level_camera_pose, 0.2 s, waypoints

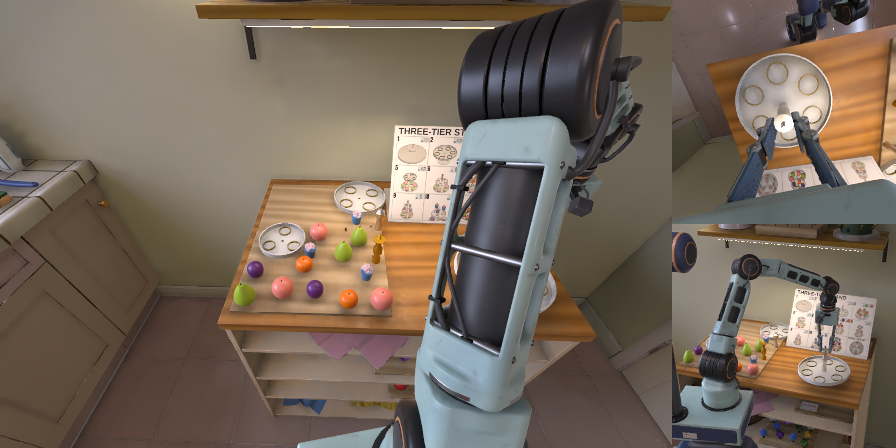R 424 457 445, -1 100 1, -100 -1 -4, 29. Base. Camera 619, 0 67 74, 100 0 0
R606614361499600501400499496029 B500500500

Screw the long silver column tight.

R606615361500600500407500537000
